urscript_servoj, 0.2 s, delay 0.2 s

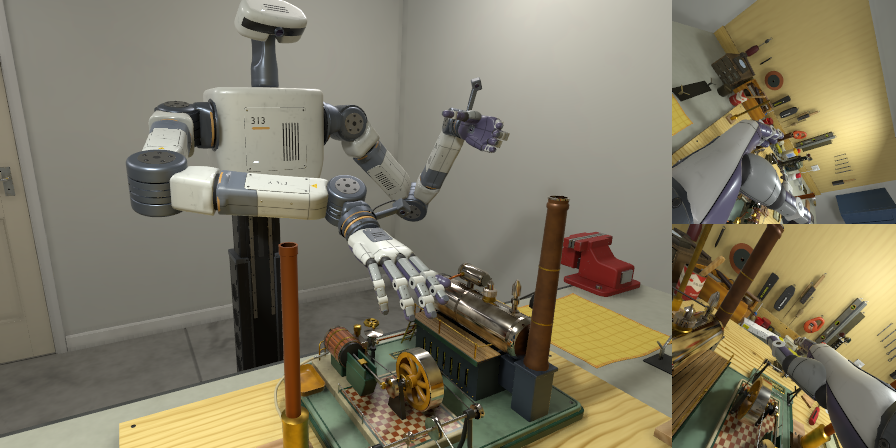R joints 76 16 -90 84 16 -70 85, 699 2 169, 40 -1 -92, 91 -3 40, 35, tips 71 86 87, 24 138 103, 4 134 118, -17 115 117, -34 81 106. L joints 1 41 37 131 82 -58 92, 471 319 436, 45 -89 11, -88 -42 24, 96, tips 15 12 123, 21 -106 124, 4 -106 125, -13 -107 122, -28 -104 102. Torso joints 822. Camera 1179 -344 462, -87 42 -26, 44 90 0
servoj([1.3193, 0.2777, -1.5718, 1.4687, 0.2752, -1.2254, 1.4908]) # right
rq_move(163) # right
set_thumb([0.071, 0.086, 0.087]) # right
set_index([0.024, 0.138, 0.103]) # right
set_middle([0.004, 0.134, 0.118]) # right
set_ring([-0.017, 0.115, 0.117]) # right
set_little([-0.034, 0.081, 0.106]) # right
servoj([0.0091, 0.7233, 0.6464, 2.2871, 1.4280, -1.0161, 1.6139]) # left
rq_move(0) # left
set_thumb([0.015, 0.012, 0.123]) # left
set_index([0.021, -0.106, 0.124]) # left
set_middle([0.004, -0.106, 0.125]) # left
set_ring([-0.013, -0.107, 0.122]) # left
set_little([-0.028, -0.104, 0.102]) # left
set_torso([0.822])

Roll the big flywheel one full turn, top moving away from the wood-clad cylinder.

rq_move(237) # right
set_thumb([0.056, 0.085, 0.086]) # right
set_index([0.017, 0.097, 0.126]) # right
set_middle([0.003, 0.094, 0.126]) # right
set_ring([-0.016, 0.110, 0.119]) # right
set_little([-0.040, 0.106, 0.098]) # right
